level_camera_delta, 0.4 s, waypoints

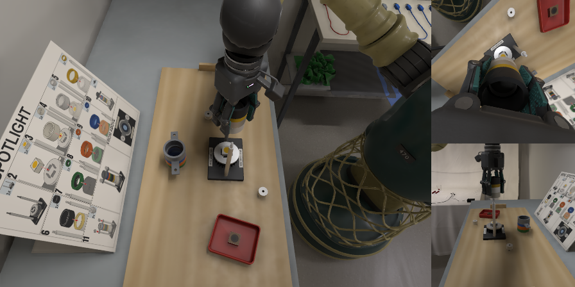R 60 439 338, 0 100 -1, -80 0 -60, 56. Camera 655, 4 85 52, 100 -5 0

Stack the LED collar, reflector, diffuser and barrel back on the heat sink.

R499573501500500500487
